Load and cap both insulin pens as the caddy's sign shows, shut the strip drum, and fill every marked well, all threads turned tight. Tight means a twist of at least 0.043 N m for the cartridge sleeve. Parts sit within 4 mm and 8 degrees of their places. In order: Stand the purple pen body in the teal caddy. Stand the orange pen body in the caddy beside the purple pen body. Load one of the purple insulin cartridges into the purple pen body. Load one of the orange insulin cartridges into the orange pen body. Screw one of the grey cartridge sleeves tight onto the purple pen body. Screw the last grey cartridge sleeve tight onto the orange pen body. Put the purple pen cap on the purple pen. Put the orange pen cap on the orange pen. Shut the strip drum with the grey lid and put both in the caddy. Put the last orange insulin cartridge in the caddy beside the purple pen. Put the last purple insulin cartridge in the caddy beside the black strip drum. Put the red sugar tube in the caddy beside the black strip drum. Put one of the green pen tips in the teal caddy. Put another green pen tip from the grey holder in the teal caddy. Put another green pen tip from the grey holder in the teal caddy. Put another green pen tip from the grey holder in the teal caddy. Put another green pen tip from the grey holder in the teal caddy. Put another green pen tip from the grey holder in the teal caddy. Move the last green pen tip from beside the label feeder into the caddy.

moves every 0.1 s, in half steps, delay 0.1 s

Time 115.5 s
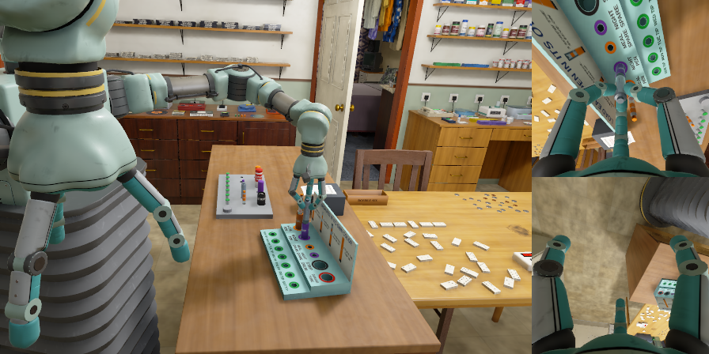C522 R460551322500600500517500598142t500418647i571541647m429541647e394490296 L533611480501600500404501472012t500514645i513493646m488494645e479535524

Li484513489m518505490
hold
Li482510489m515507491
hold
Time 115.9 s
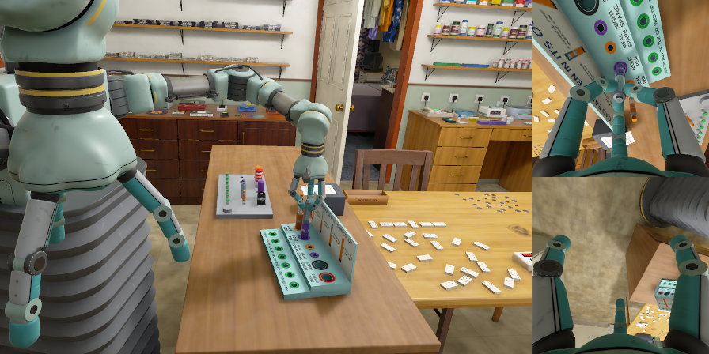C522 R460551322500600500517500598142t500418647i571541647m429541647e394490296 L533611480501600500404501472012t500514645i515496646m491491645e479535524

L496504502
L496500502t500489495i484508491m513507493
L496500502500500503500t500496498i493504497m505503497
L496500502500502503500t500501500i501500500m499500500
Lt500502500i501499500m499499500
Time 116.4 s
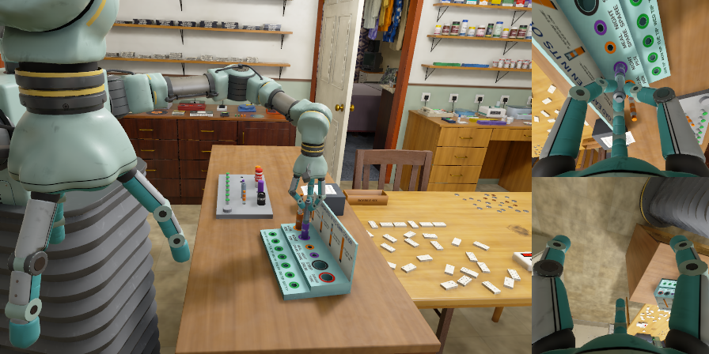C522 R460551322500600500517500598142t500418647i571541647m429541647e394490296 L533610480500600500404500472014t500514645i516495646m490491645e479535524

L496500502500502500500t500503500i502499500m498498500
L497498500t500503500i502499500m498498500
L497492500
L497478500i502498500m497499500
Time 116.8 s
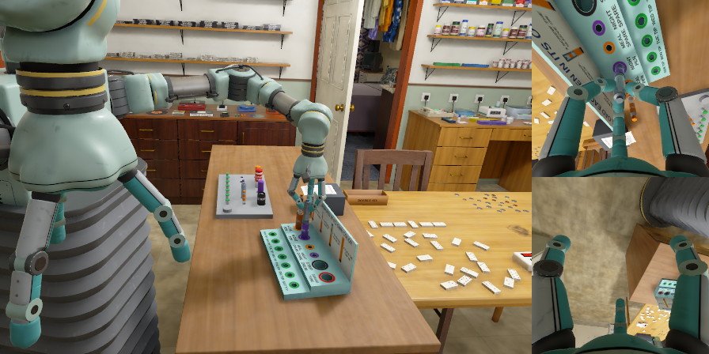C522 R460551322500600500517500598142t500418647i571541647m429541647e394490296 L533611480500600500404500474020t500518645i518494647m487489645e479535524

L497464500t500503501i502496500m495499501
L496446505500498500500t500504501i501496500m494499501
L494432508500494500500t500504501i501496500m495500501
L488422516500488500500
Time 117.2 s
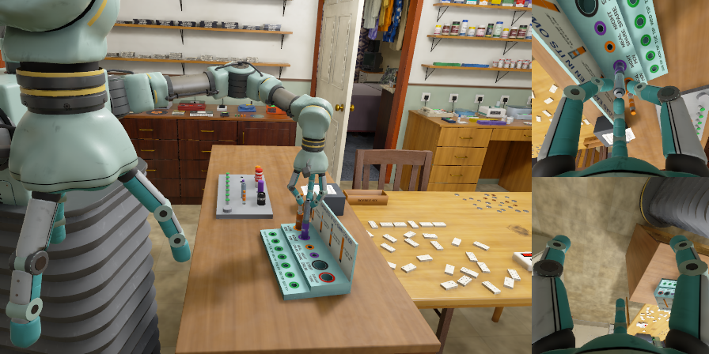C522 R460551322500600500517500598142t500418647i571541647m429541647e394490296 L532605481500600500404500473027t500521646i520490647m482488646e478530525

L483420522500482500500
L477432533500474500500
L470448540500468500500
L465472551500462500500
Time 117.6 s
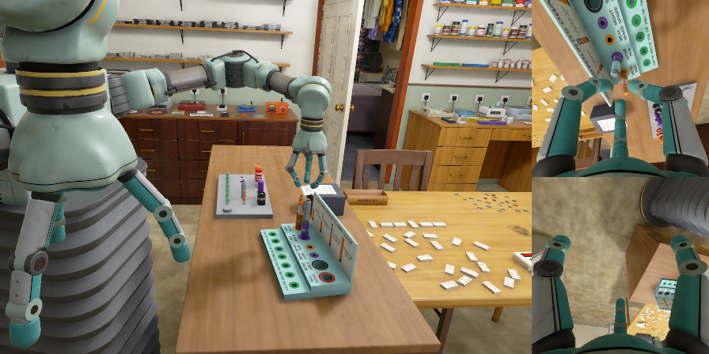C522 R460551322500600500517500598142t500418647i571541647m429541647e394490296 L530592485500600500407500462029t500523646i520489647m481489646e474524530

L461490556500458500500
L458506559500456500500
L458512559502454501500
L458516559502454501500
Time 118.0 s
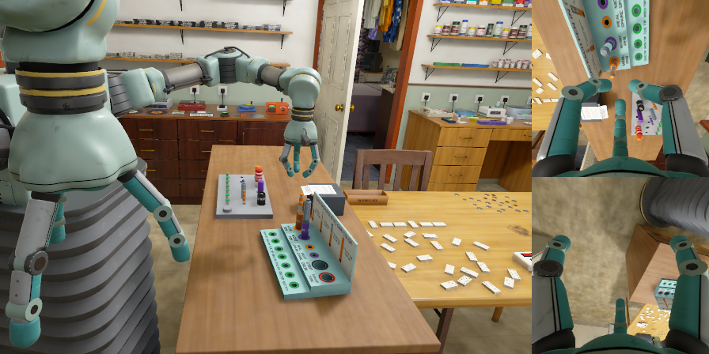C522 R460551322500600500517500598142t500418647i571541647m429541647e394490296 L523591494500600500420500440030t500523646i520489647m481489646e467525539

L458516559500454500500
L458516559500456500500
L458516559500456500500
L460518557500456500500
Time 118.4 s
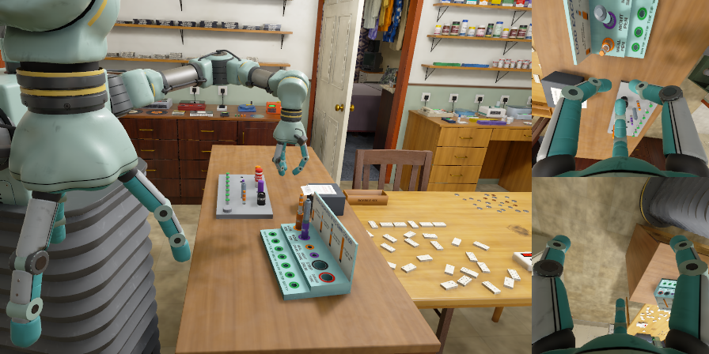C522 R460551322500600500517500598142t500418647i571541647m429541647e394490296 L517594504500600500439500421030t500523646i520489647m481489646e459528547

L458520556500454500500
L460520557500454500500
L458518559500454500500
L458518559500456500500
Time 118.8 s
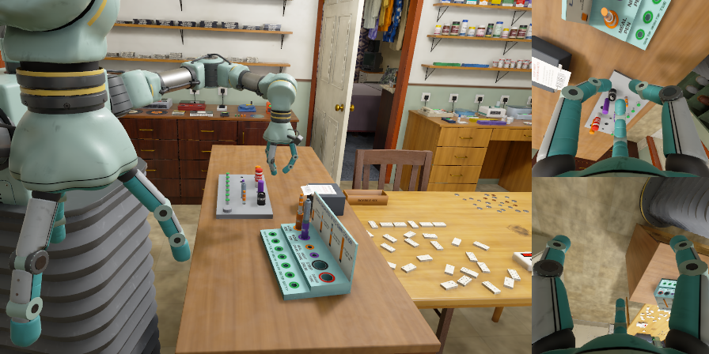C522 R460551322500600500517500598142t500418647i571541647m429541647e394490296 L510598514500600500463500407030t500523646i520489647m481489646e451532554

L457518558500456500500
L458520556502456501500
L460518557502454501500
L460518557500454500500
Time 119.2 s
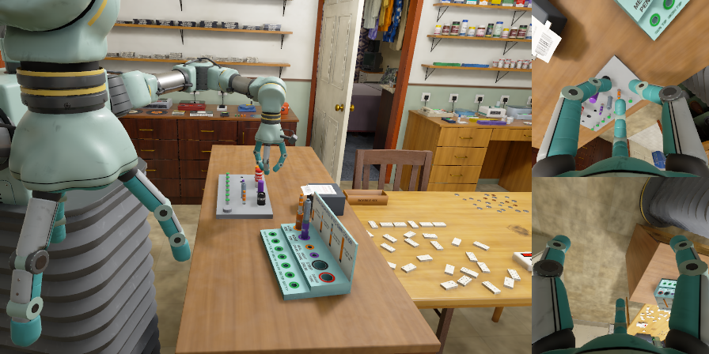C522 R460551322500600500517500598142t500418647i571541647m429541647e394490296 L503601524499600500488500401030t500523646i520489647m481489646e441536560

L458518559500454500500
L457520558500456500500
L458520556500456500500
L458520556500456500500
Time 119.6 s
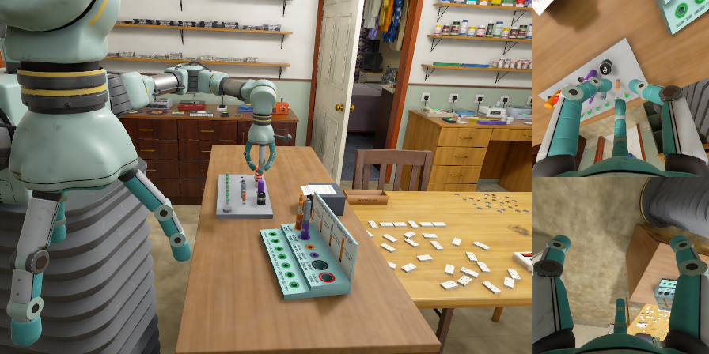C522 R460551322500600500517500598142t500418647i571541647m429541647e394490296 L496605534499600500516500401030t500523646i520489647m481489646e432540564

L460522557500454500500
L460528557500454500500
L459536554502456501500
L463540550502462501500
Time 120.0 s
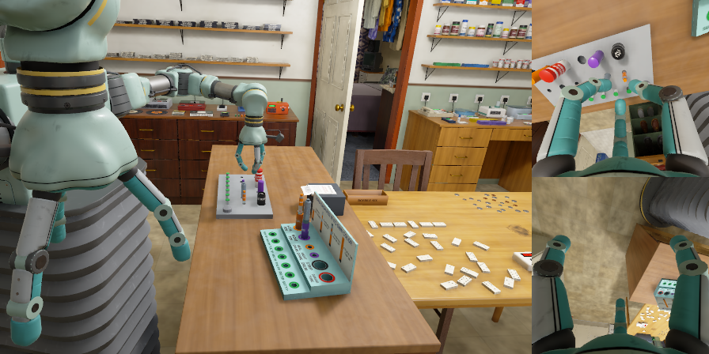C522 R460551322500600500517500598142t500418647i571541647m429541647e394490296 L490610544499600499542500409030t500523646i520489647m481489646e422542567

L468540541500468500500
L475536531500474500500
L483530522500480500500
L487520513
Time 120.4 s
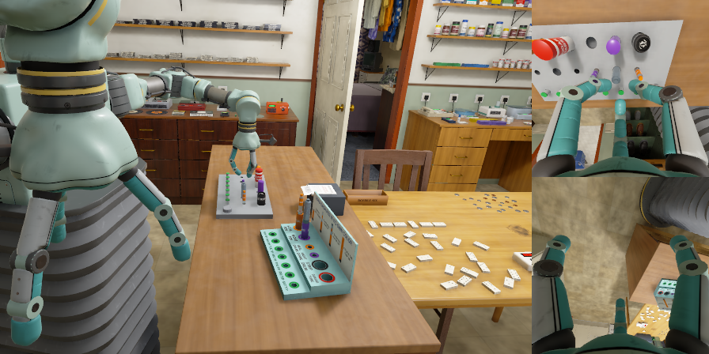C522 R460551322500600500517500598142t500418647i571541647m429541647e394490296 L485617551499600499558500419030t500523646i520489647m481489646e418544568

hold
hold
hold
hold
hold
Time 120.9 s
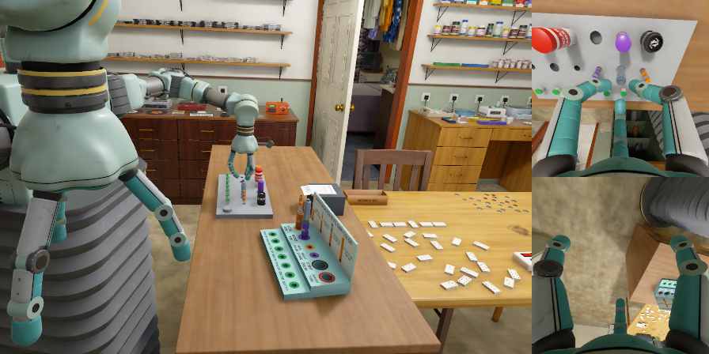C522 R460551322500600500517500598142t500418647i571541647m429541647e394490296 L484619553499600500561501421030t500523646i520489647m481489646e417544568

L498496499
L500496497
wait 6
L497504498501500498500
L498510496501500496500
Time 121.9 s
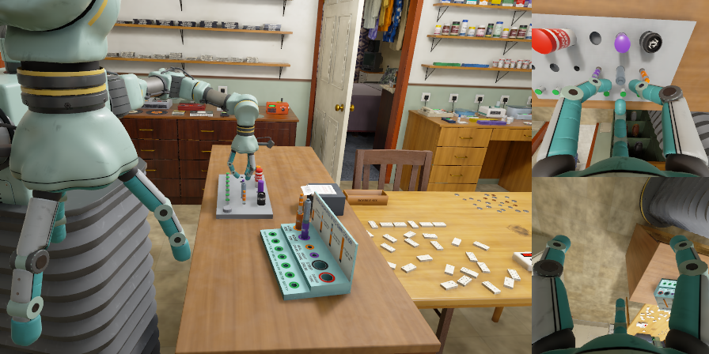C522 R460551322500600500517500598142t500418647i571541647m429541647e394490296 L484619552499600500561500421030t500523646i520489647m481489646e418544568

L497522498
L498530499
L497536500
L498534499t500496500i496502500m503502500
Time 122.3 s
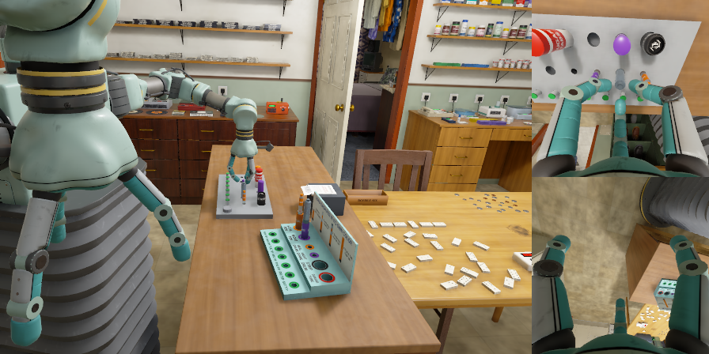C522 R460551322500600500517500598142t500418647i571541647m429541647e394490296 L484624552500600500561500421030t500523646i520489647m481489646e418544568

L498530499t500492500i493504500m507504500
L498522499t500496499i494503498m505503498
L498512499t500498500i497501500m502501500
Lt500496500i496502500m504502500
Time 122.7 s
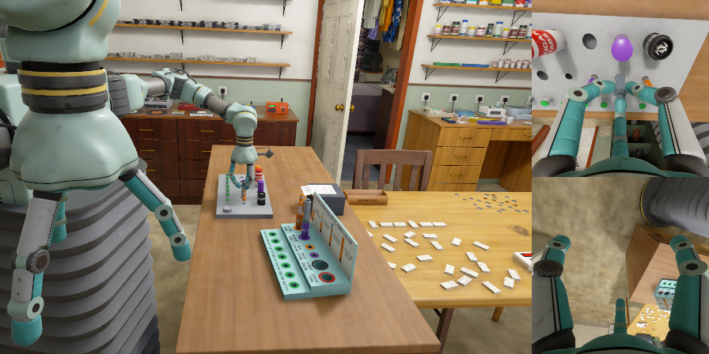C522 R460551322500600500517500598142t500418647i571541647m429541647e394490296 L484629552500600500561500421018t500517646i514492646m486492646e420544568

Lt500497501m502501501
Lt500498500i499501500m504502500
Lt500496497i493504496m507504496
Lt500490494i486508491m513508491
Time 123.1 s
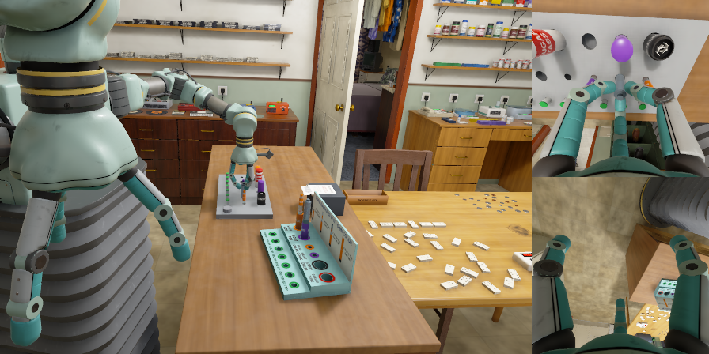C522 R460551322500600500517500598142t500418647i571541647m429541647e394490296 L484629552500600500561500421015t500515647i514492647m487492647e420544568

Lt500487493i483510489m515509489
L498494499t500487493i482509489m516510490
L498482499t500487493
L497466498
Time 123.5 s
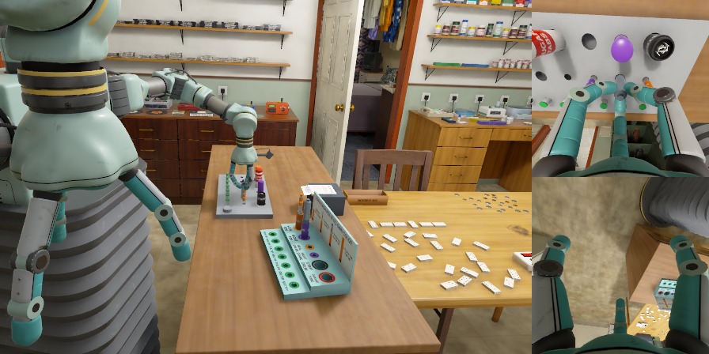C522 R460551322500600500517500598142t500418647i571541647m429541647e394490296 L484629552500600500561500421012t500514646i513493646m488493645e420544568

L498446496500498500500
L502428491500496500500
L512412482500492500500
L521404471500488500500
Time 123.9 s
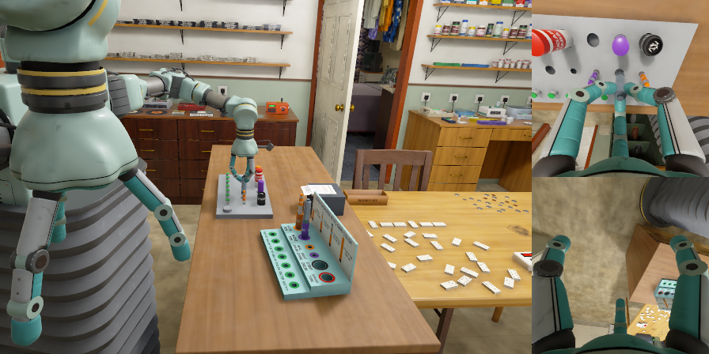C522 R460551322500600500517500598142t500418647i571541647m429541647e394490296 L485618551501600500563499422012t500514645i512493646m488493645e418544568

L535410453500480500500
L546418439500474500500
L555434424502468501500
Re503500500 L563444415500464500500e592466471
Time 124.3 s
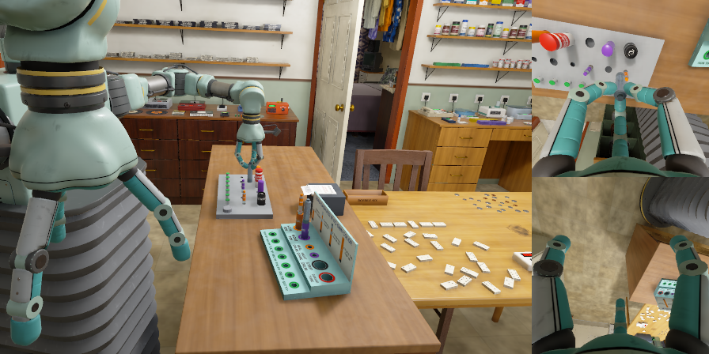C522 R460551322500600500517500598142t500418647i571541647m429541647e394490296 L492604542501600500573500431012t500514645i512493646m488493645e426541566

L569454407500460500500
L572458406500460500500
L572462404500458500500
L572462404500458500500
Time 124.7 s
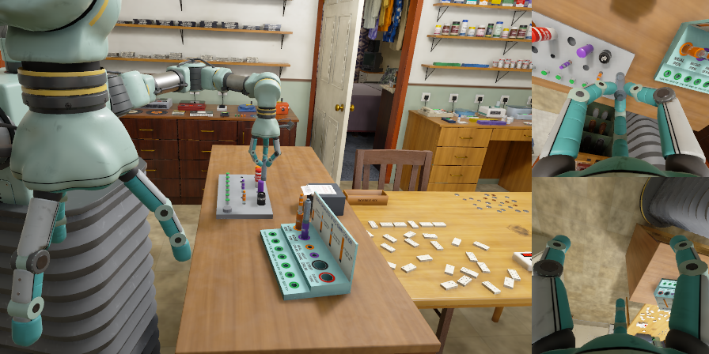C522 R460551322500600500517500598142t500418647i571541647m429541647e394490296 L505597526500600501587500451012t500514645i512493646m488493645e443535559

L572462404498458499500
L573464405498460499500
L572470406498460499500
L568476408498462499500
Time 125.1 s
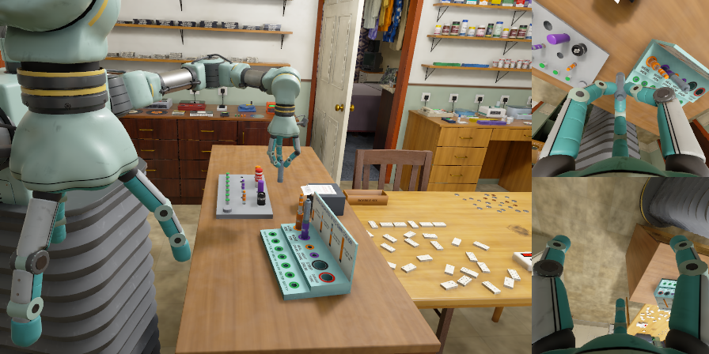C522 R460551322500600500517500598142t500418647i571541647m429541647e394490296 L518591509500600500596500473012t500514645i512493646m488493645e458531548

L560484418500464500500
L552490431500470500500
L538496449501476498500
L526502464500484497500
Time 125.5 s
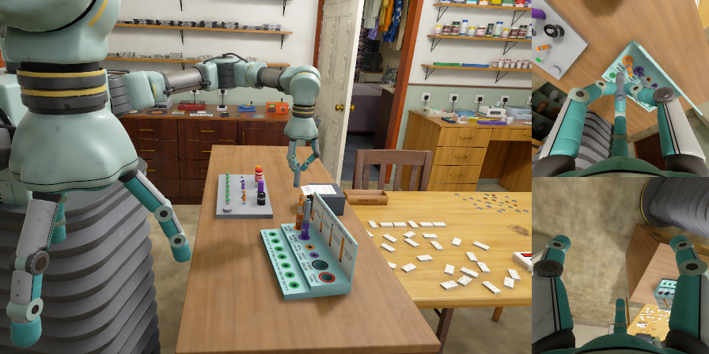C522 R460551322500600500517500598142t500418647i571541647m429541647e394490296 L528589497500600500600500492012t500514645i512493646m488493645e470529537

L513502480
L505500494498496499500
hold
L497498500
